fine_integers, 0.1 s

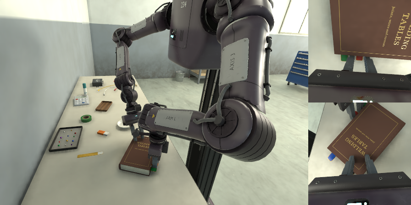R 269 -21 50, -15 47 -87, 95 30 0, 28. L 223 126 20, 0 0 -100, -46 -89 0, 25. Base. Camera 389 594 541, -26 -86 -43, -96 27 5
26944,-2060,5020,-15979,-21728,-4205,2787,22348,12627,1969,-30500,7488,-1,2481,0,0,0

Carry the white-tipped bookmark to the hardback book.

27564,-2164,5373,-16554,-21687,-4038,2766,22274,12747,3804,-30498,7490,17,2481,1,0,-2
